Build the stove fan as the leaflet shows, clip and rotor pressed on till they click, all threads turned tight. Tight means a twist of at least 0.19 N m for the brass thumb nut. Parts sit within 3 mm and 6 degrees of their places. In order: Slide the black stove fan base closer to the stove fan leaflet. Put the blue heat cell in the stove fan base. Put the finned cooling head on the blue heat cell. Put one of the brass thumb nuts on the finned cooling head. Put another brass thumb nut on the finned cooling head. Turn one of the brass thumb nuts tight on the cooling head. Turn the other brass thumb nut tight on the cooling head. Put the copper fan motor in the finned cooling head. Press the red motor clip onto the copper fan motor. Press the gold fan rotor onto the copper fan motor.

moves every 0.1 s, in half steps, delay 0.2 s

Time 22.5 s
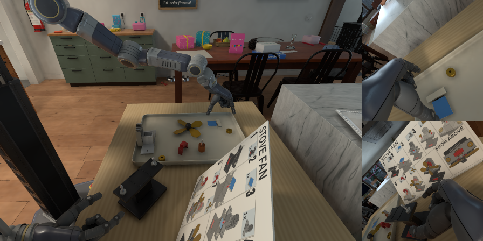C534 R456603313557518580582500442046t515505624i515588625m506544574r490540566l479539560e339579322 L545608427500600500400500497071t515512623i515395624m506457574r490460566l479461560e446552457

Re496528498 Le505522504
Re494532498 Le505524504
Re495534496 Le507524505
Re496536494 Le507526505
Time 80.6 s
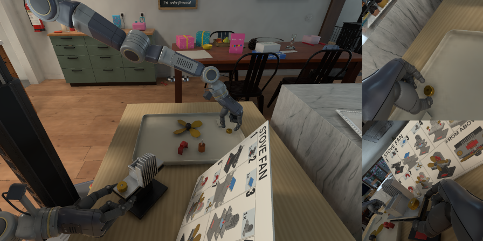C534 R463603322557517580581501442029t513518624i513578625m506545563r490543556l478541551e342577322 L553616410500600500409500542020t515478625i515428626m507457574r490459566l478461560e456542437

L460472460492496484500t500494500i501507500e453552548
L456466450489494480500t500495500i501507500
L445460439487494478500t500494500i501507500
L436454433487492478500t500494500i501507500
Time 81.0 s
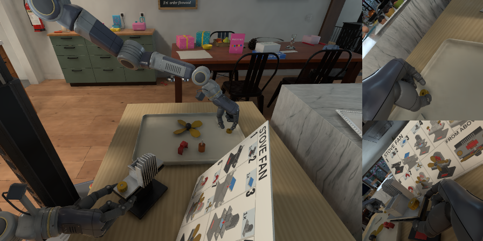C534 R463603322557517580581500442029t513518624i513578625m506545563r490543556l478541551e342577322 L546611403512599495409513539008t515470625i515436626m507457574r490459566l478461560e444555449

L432452429489492480500t500494500i501506500
L431452431492492484500t500494500i501507500
L428454434496490490500t500494499i500506499
L427458436498490495500t500496499i500504499
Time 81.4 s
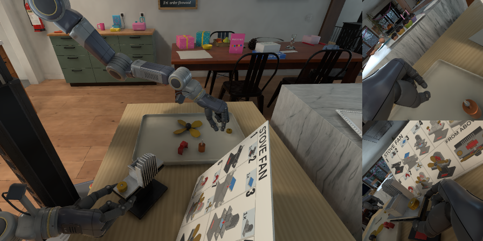C534 R463603322557517580581500442029t513518624i513578625m506545563r490543556l478541551e342577322 L533602388528595488410530532000t515463625i517445626m507457574r490459566l478461560e429567447

L426460438500492500500t501492497i501509497m500500499r500500499l500499498
Rt499534490i506464489 L423462439502492505500t501495498i501506498m500500497r500500497l501500497e495506476
L421462440503492510500l501500497e509498478
L420464442504494512500m500500497r500500497l501500497
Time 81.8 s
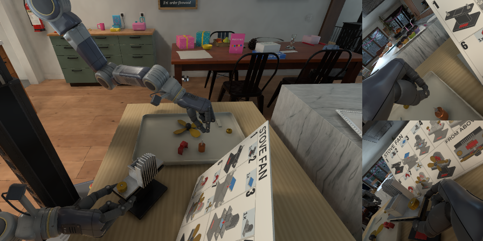C534 R463603322557517580581501442029t513518624i513578625m506545563r490543556l478541551e342577322 L519593376532594488409534526000t515459624i517448626m507457574r490459565l478461560e423571442

L420466442507494516500t500495499m500500497r500499498
L419466443507492520500i501504499r500499498l500499499
L417468445508492523500t500495499l500499499
L417474445511494526500
